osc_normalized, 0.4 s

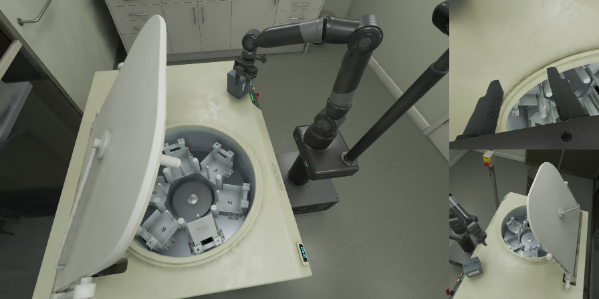R 484 -176 1108, 15 10 -98, -54 84 1, 55. Camera 687 632 1832, -8 -53 -84, -99 14 1

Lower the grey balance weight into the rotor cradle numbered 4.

[-0.209, -0.537, 0.071, 0.005, -0.002, 0.063, 0.01]
